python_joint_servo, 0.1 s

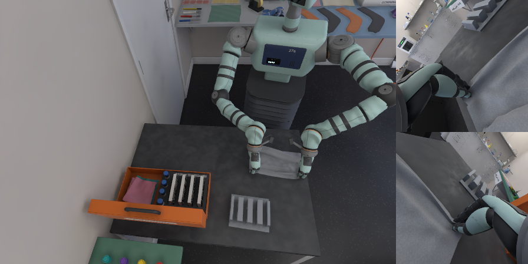R joints 56 16 -43 76 44 -83 67, 594 -12 13, 2 1 -100, 98 20 2, 0, tips 12 30 105, 18 41 105, 3 41 105. L joints 89 53 -107 100 56 -63 120, 558 188 15, 2 1 -100, -99 -14 -2, 0, tips 12 -33 106, 18 -43 106, 7 -43 107. Torso joints 244. Base. Camera 1118 -35 1010, -54 -25 -80, -32 94 -8
right.servo_j([0.975, 0.284, -0.757, 1.334, 0.766, -1.453, 1.163])
right.gripper.move(0.000)
right.move_thumb(0.012, 0.030, 0.105)
right.move_index(0.018, 0.041, 0.105)
right.move_middle(0.003, 0.041, 0.105)
left.servo_j([1.561, 0.924, -1.865, 1.747, 0.984, -1.099, 2.094])
left.gripper.move(0.000)
left.move_thumb(0.012, -0.033, 0.106)
left.move_index(0.018, -0.043, 0.106)
left.move_middle(0.007, -0.043, 0.107)
torso.move(0.244)
base.move(0.000, 0.000, 0.000)

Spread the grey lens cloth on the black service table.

right.servo_j([0.975, 0.290, -0.746, 1.362, 0.780, -1.485, 1.172])
right.move_thumb(0.015, 0.054, 0.095)
right.move_index(0.016, 0.026, 0.098)
right.move_middle(0.004, 0.035, 0.101)
left.servo_j([1.578, 0.940, -1.861, 1.772, 1.004, -1.113, 2.091])
left.move_thumb(0.016, -0.061, 0.095)
left.move_index(0.016, -0.026, 0.099)
left.move_middle(0.004, -0.033, 0.102)
